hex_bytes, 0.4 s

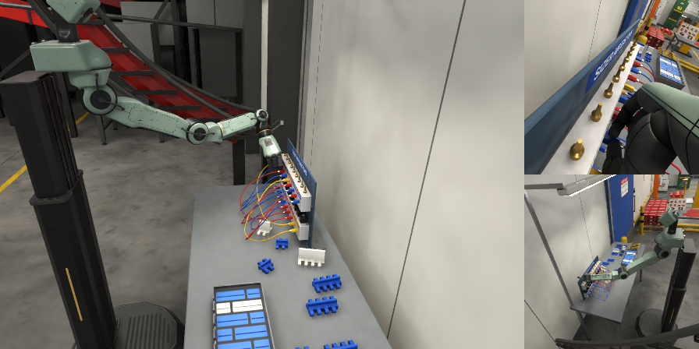R 90 690 1535, 27 96 7, 14 3 -99, 0, tips 18 43 128, 25 68 132, 8 54 76, -13 52 67. Base. Camera 885, 0 43 90, 100 -1 0

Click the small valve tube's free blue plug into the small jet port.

7478067A0800800800FE17EC78E8287EE86C8338008008008008008008098007FE
